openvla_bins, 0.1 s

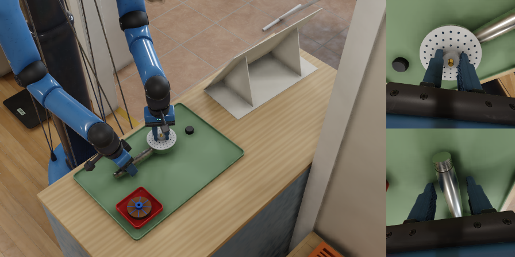R -214 123 1687, 23 46 86, -69 -54 48, 51. L -106 23 1731, 1 65 76, -100 6 -4, 26. Base. Camera 1379, -1 -65 -76

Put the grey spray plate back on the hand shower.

128 128 128 128 128 128 40 128 128 128 128 128 128 131 128 128 128
